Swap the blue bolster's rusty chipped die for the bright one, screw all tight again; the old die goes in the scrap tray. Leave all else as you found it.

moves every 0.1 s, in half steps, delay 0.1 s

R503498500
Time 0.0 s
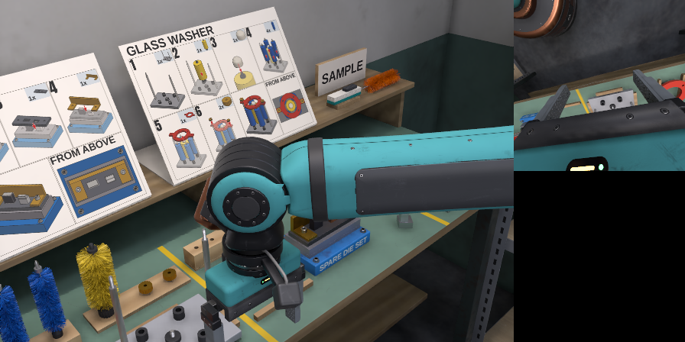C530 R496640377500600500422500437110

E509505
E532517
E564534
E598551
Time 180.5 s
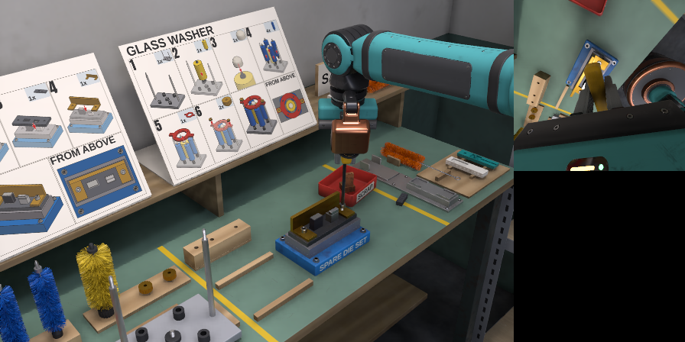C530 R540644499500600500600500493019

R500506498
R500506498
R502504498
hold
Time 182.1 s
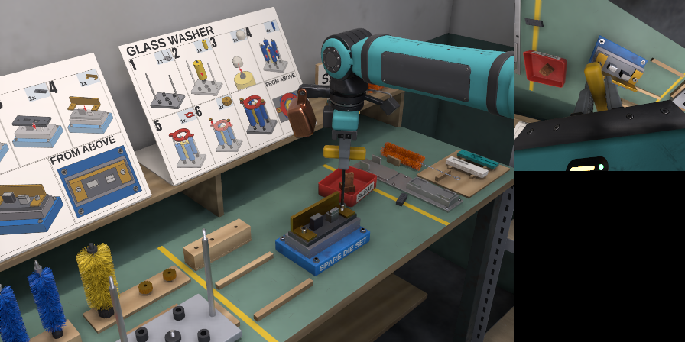C530 R540646499500600500471500404019

R501500497500626500500
R501500497500628500500
R501500499499628499500
R501500498498626499500
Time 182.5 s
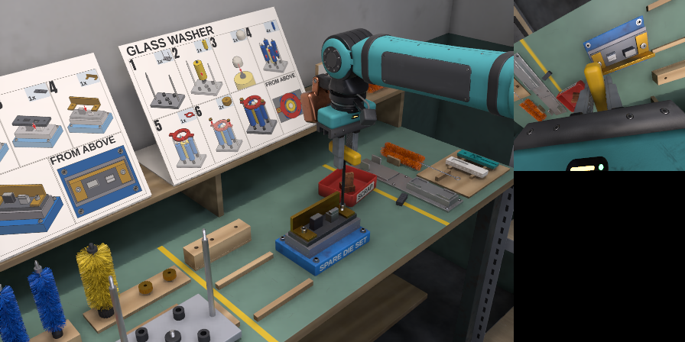C530 R540646499500600501410500456019

R501500498498626499500
R500500498500626500500
R502500498500626500500
R501500498500626500500
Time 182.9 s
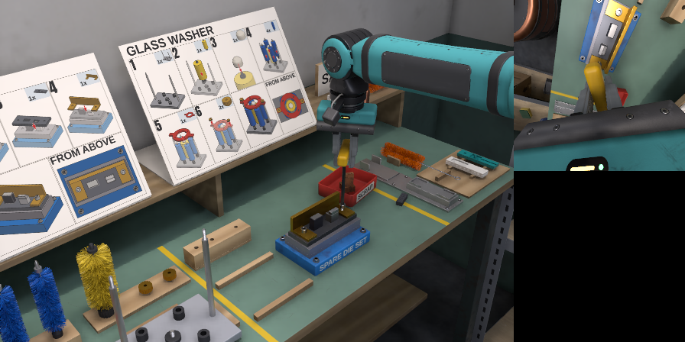C530 R540646499500600500407499536019

R501500497500626500500
R502500499499628498500
R501500498497628500500
R501500498497626501500
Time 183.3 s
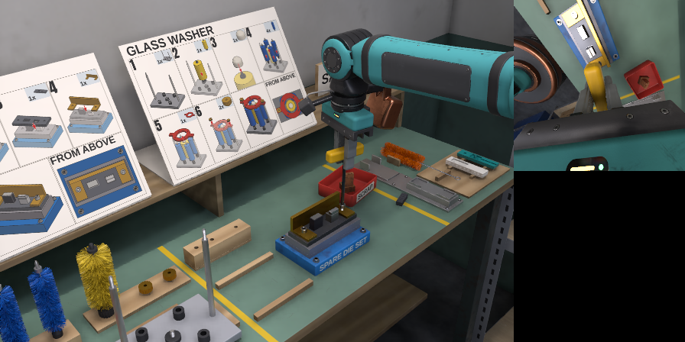C530 R540646499500600501453499588019

R501500498500626500500
R500500498500626500500
R502498498498618500500
R502492499498580501500
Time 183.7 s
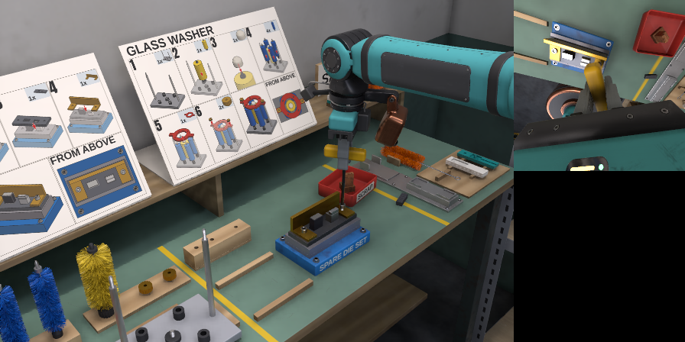C530 R540646499500600501542499591019

R502484499498528501500
R502484499500460500500
R502488499500410500500
R502496499500380500500
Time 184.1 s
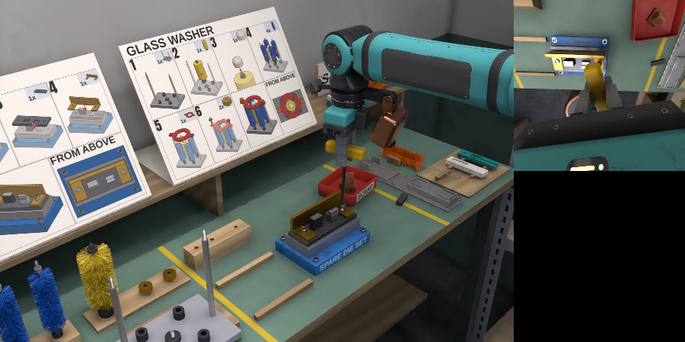C530 R540644499500600500549500587019

R501496497500374500500
R500496498502374500500
R500496498502374500500
R500498498502372500500
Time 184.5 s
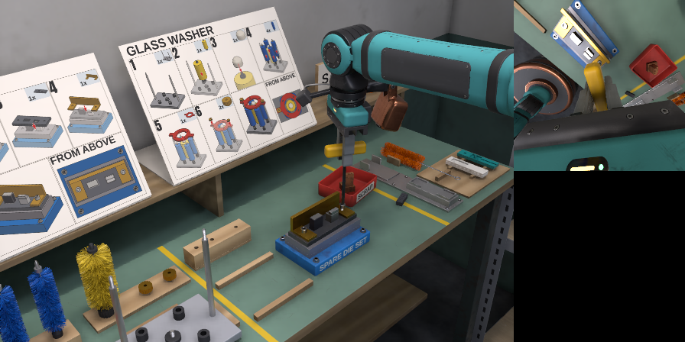C530 R540644500500600500471500596019

R501498498500372500500
R501498498500372500500
R500496497500374500500
R501498497501374502500
